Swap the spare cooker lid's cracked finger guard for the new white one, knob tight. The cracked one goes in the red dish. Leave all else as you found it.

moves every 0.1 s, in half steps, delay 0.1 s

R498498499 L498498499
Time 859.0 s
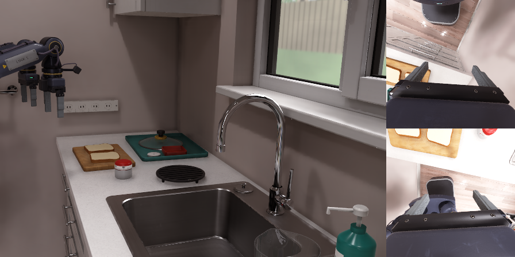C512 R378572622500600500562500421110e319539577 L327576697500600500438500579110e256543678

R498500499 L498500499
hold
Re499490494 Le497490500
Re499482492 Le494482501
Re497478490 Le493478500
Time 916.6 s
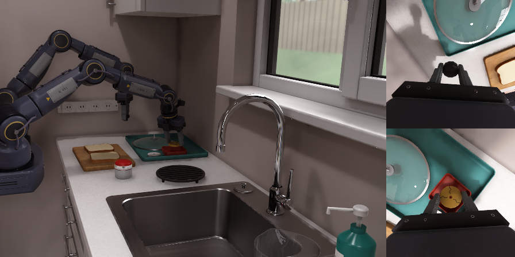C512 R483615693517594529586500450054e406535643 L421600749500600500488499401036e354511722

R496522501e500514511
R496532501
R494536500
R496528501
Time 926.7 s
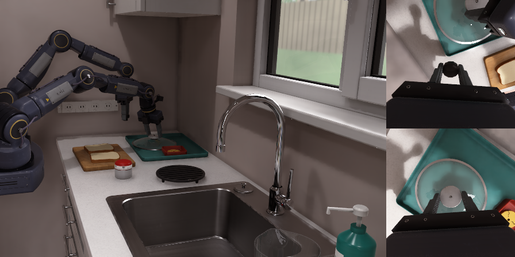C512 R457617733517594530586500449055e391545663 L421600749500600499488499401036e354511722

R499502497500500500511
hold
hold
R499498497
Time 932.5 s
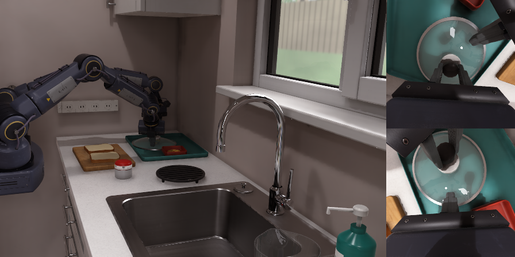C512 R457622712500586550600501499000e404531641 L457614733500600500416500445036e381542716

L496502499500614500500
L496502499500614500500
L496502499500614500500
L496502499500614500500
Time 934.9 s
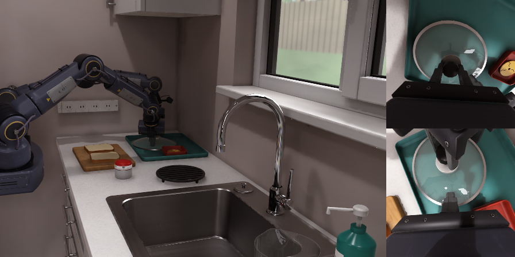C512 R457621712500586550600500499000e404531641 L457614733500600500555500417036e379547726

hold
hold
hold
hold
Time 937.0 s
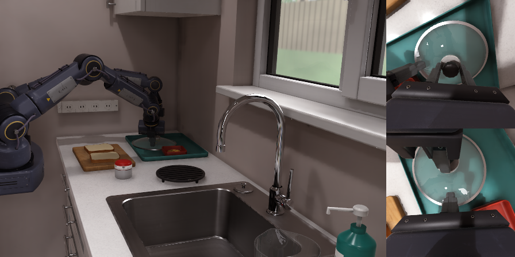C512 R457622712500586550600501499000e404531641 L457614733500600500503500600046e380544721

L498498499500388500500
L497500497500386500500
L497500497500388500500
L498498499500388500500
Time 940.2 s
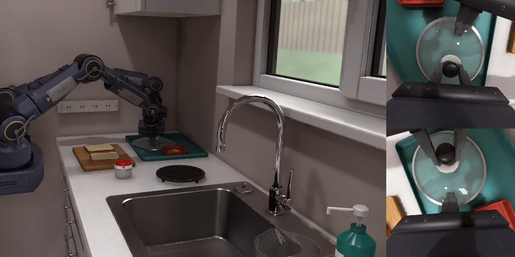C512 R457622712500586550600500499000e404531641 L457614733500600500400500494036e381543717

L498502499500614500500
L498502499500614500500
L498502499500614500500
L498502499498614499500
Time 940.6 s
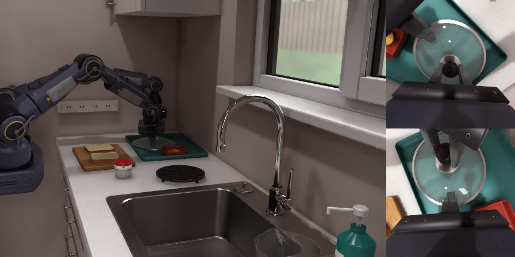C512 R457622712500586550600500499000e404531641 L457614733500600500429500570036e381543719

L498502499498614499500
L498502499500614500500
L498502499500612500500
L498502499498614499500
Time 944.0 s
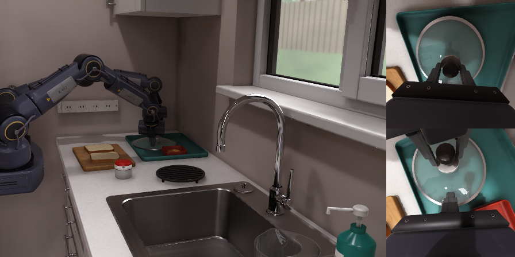C512 R457622712500586550600500499000e404531641 L457614733500600500596500528046e379545724

L498498499500388500500
L496500499500390500500
L496498499500388500500
L499498497500388500500
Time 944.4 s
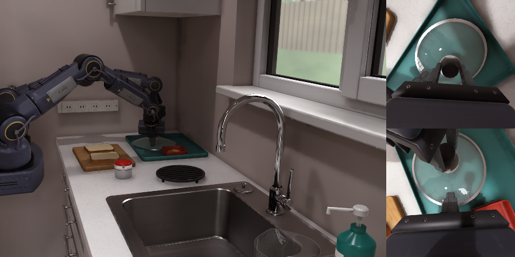C512 R457622712500586550600500499000e404531641 L457615733500600500544500590046e380545723

L499498497500386500500
L498498499500386500500
L498498499500386500500
L498498499500388500500
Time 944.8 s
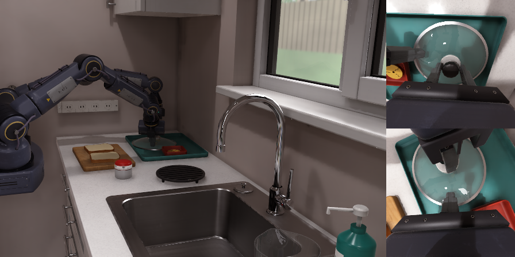C512 R457622712500586550600500499000e404531641 L457615733500600500462500593046e380544720

L498500499500386500500
L496500499500386500500
L496498499500386500500
L498498499500390500500
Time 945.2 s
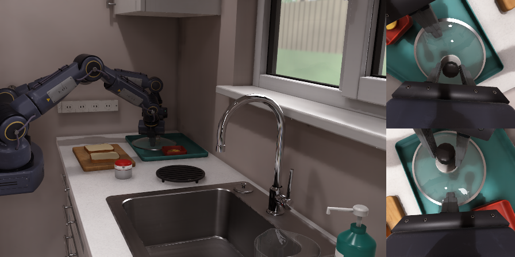C512 R457622712500586550600500499000e404531641 L457615733500600500403500524046e381543718

L499498497500390500500
L498498499500388500500
L498498499500388500500
L498500499500386500500
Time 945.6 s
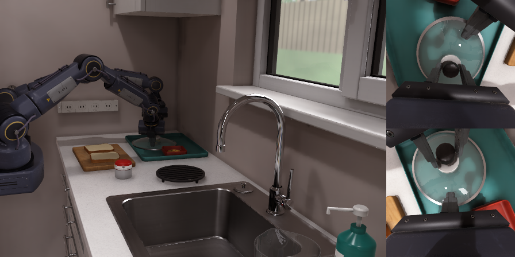C512 R457622712500586550600500499000e404531641 L457614733500600500417500445046e382543715

L497500497502392501500
L496500499502398501500
L498498499501430498500e501500503
L498498499501462498500
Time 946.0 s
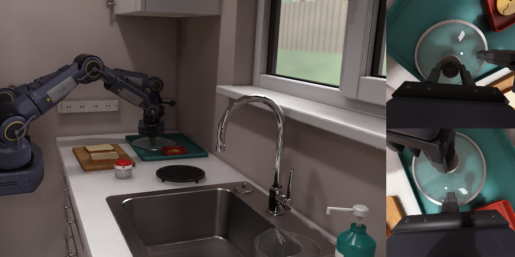C512 R457622712500586550600500499000e404531641 L457615733499600500471500404046e382543713

L498498499500484500500
hold
hold
hold
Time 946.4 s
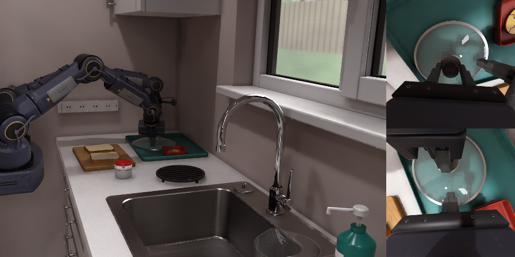C512 R457622712500586550600500499000e404531641 L457615733500600500488500401046e382542714

L496498499500500500460
L496498499500500500460
L498498499500502500460
L498500499500504500500
L498502499500516500490
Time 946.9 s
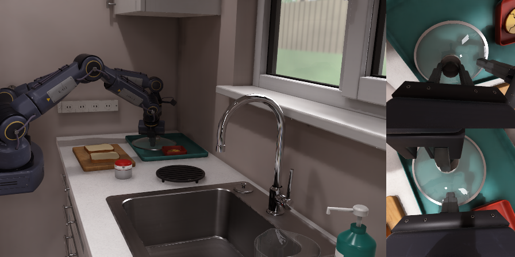C512 R457622712500586550600500499000e404531641 L457614733500600500488500401036e382542714

L498502499500536500490
L498504499501568498490
L498504499500596500500
L498504499500610500500
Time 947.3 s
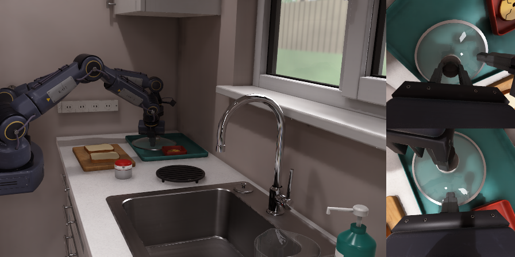C512 R457622712500586550600500499000e404531641 L457615733500600500462500408036e382542715

L498502499500614500500
L498502499500614500500
L498502499500612500500
L498502499500614500500
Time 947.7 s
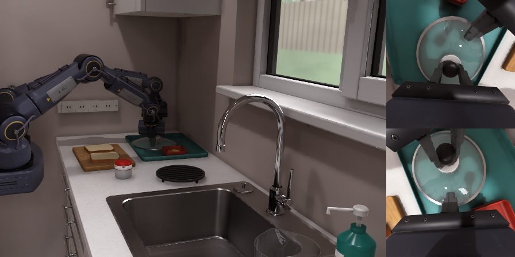C512 R457622712500586550600500499000e404531641 L457615733500600500407500464036e381543717

L498502499500616500500
L498502499500616500500
L498502499500614500500
L498502499500614500500
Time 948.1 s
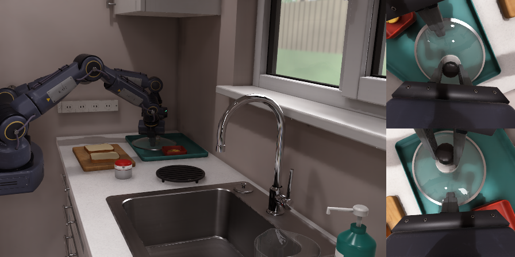C512 R457622712500586550600500499000e404531641 L457615733500600500411500545036e381543719

L498502499500612500500
L498502499500614500500
L498502499500616500500
L498502499500614500500
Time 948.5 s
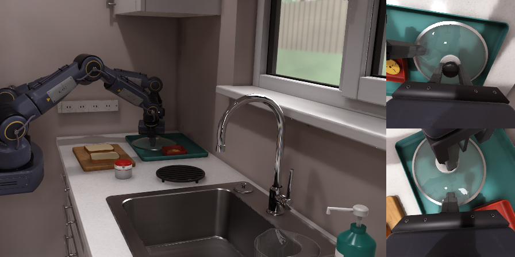C512 R457622712500586550600500499000e404531641 L457615733500600500473500596036e380544721

L498502499500616500500
L498502499500616500500
L498502499500614500500
L498502499500614500500
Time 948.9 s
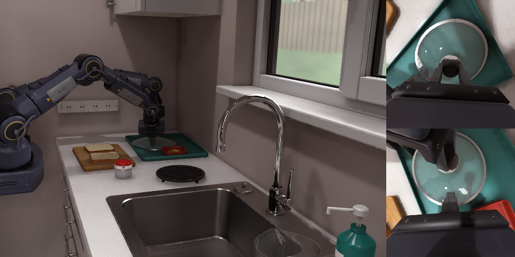C512 R457622712500586550600500499000e404531641 L457615733500600500553500585036e380545722

L498502499500614500500
L498502499500616500500
L498502499500614500500
L498502499500612500500
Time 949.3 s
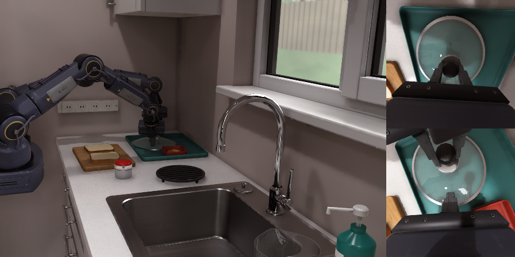C512 R457622712500586550600500499000e404531641 L457615733500600500599500517036e379546724

L498502499500612500500
L498502499500610500500e500516511
L498502499500602500500
L498502499500572500500
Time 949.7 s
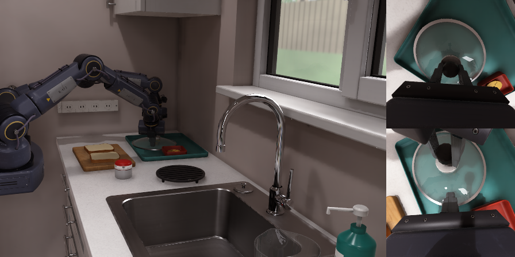C512 R457622712500586550600500499000e404531641 L457615733500600500574500433036e379548726

L498502499500542500510
L498502499500518500500
hold
hold
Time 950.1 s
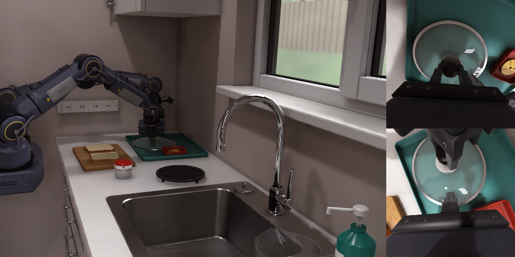C512 R457622712500586550600500499000e404531641 L457615733500600500554500416036e379548727

hold
hold
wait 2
L499496497500484500500
L499496497500464500500
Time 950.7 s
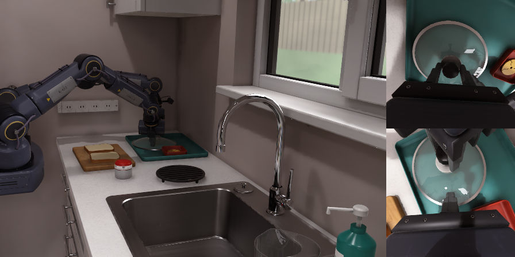C512 R457622712500586550600500499000e404531641 L457615733500600500554500416046e379548727

L497496497500432500500
L496498499500404500500
L498498499500392500500
L498500499502388501500
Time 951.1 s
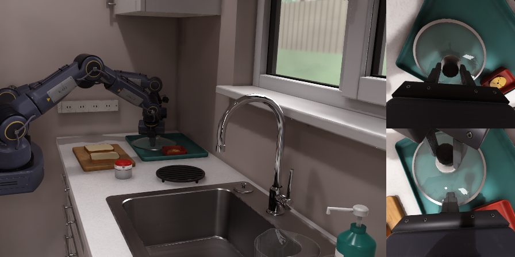C512 R457622712500586550600500499000e404531641 L457615733500600499586500448046e379547726

L498498499502388501500
L498498499500388500500
L498498499500384500500
L496498499500388500500
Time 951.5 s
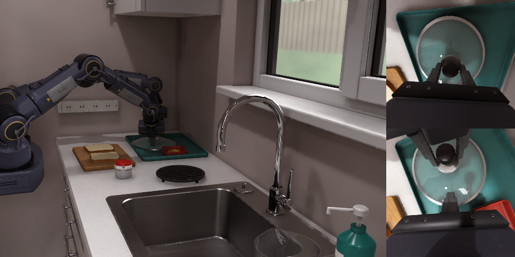C512 R457622712500586550600500499000e404531641 L457615733500600500596500528046e380546724

L496498499500386500500
L498498499500388500500
L499500497500388500500
L499500497500388500500
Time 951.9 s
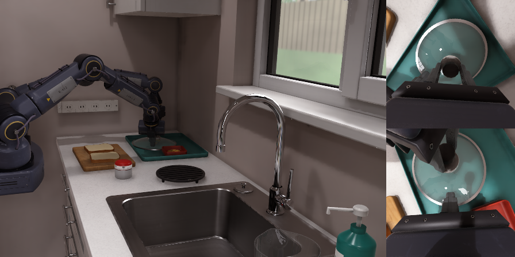C512 R457622712500586550600500499000e404531641 L457615733500600500534500594046e380544722

L498498499500386500500
L498498499500386500500e503504497
L496498499500390500500
L496500499500388500500
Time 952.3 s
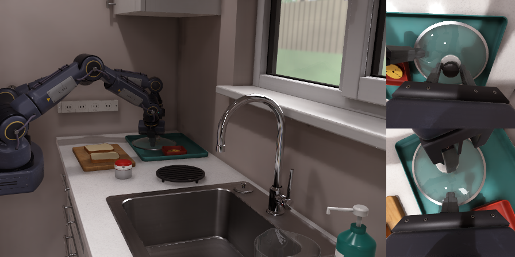C512 R457622712500586550600500499000e404530641 L457615733500600500462500593046e380544720

L498498499500390500500
L499498497500386500500
L498498499500388500500
L496500499500386500500
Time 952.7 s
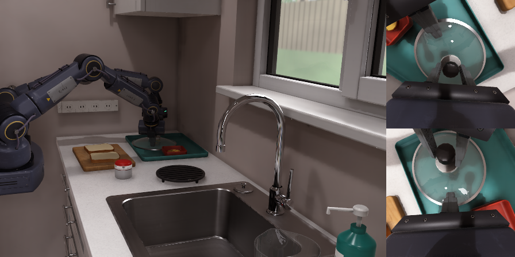C512 R457622712500586550600500499000e404530641 L457615733500600500406500535046e381543719

L496498499500386500500
L498498499500388500500
L498498499500386500500
L498500499500386500500
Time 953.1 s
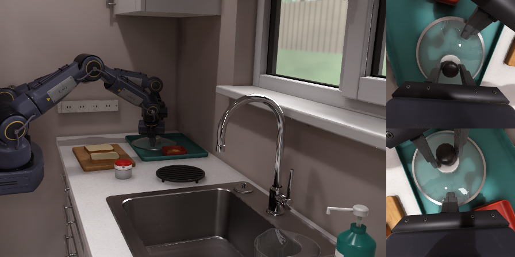C512 R457622712500586550600500499000e404530641 L457615733500600500411500455046e381542716

L498498499500392500500
L498498499502402501500
L499498497502430501500
L499500497500462500500
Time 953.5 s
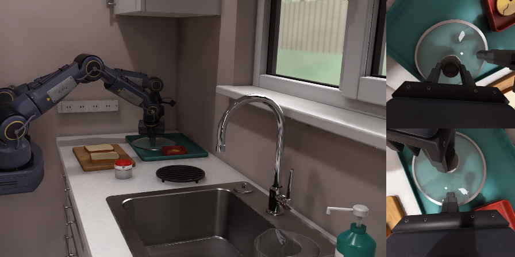C512 R457622712500586550600500499000e404530641 L457615733500600500471500404046e382542714

L496500499500484500500
hold
L498498499501500498500
hold
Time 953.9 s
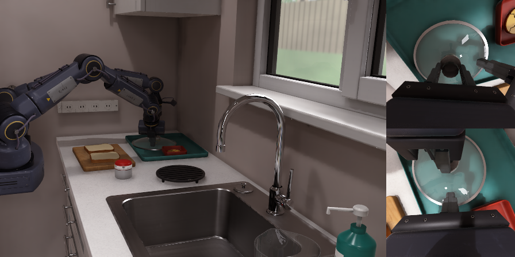C512 R457622712500586550600500499000e404530641 L457615733499600500488500401046e382542713

L498498499500500500500
hold
hold
L498498499500500500460
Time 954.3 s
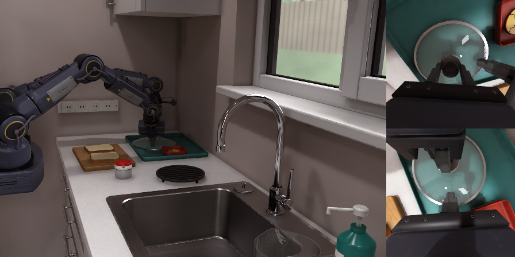C512 R457622712500586550600500499000e404530641 L457615733500600500488500401046e382542713

L498498499500502500460
L496500499500502500460
L496500499500504500500
L499500497500516500500
L499500497500534500490
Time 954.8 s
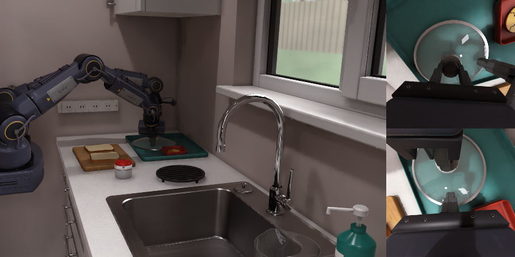C512 R457622712500586550600500499000e404530641 L457615733500600500485500401036e382542714

L499502497500566500490
L499502497500596500490
L499502497498610499500
L499502497498612499500
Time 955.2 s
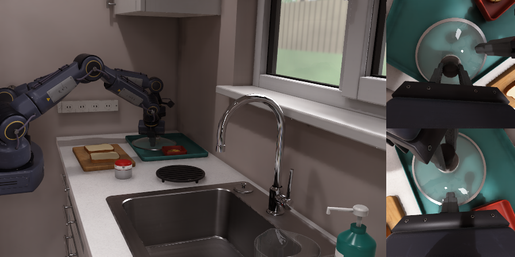C512 R457622712500586550600500499000e404530641 L457615733500600500436500423036e382543715

L499502497500612500500
L499500497500616500500
L499500497498614499500
L499500497498614499500e498512518
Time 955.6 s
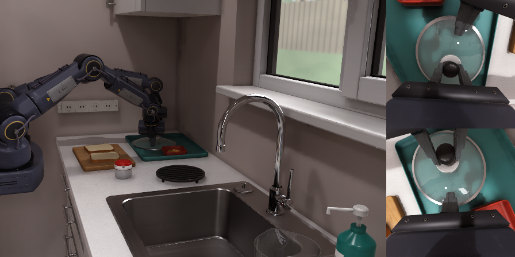C512 R457622712500586550600500499000e404530641 L457615733500600500400500495036e381543717

L499500497500612500500
L497500497500612500500
L497500497500616500500
L497500497500612500500
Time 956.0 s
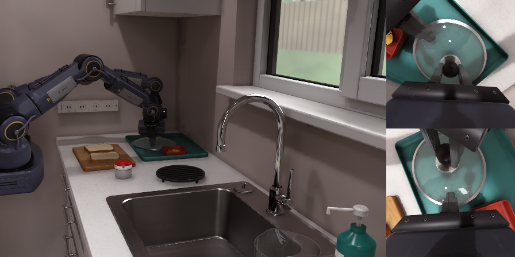C512 R457622712500586550600500499000e404531641 L457615733500600500429500570036e380544720

L497500497500612500500
L497500497500614500500
L497500497500616500500
L496500499500614500500
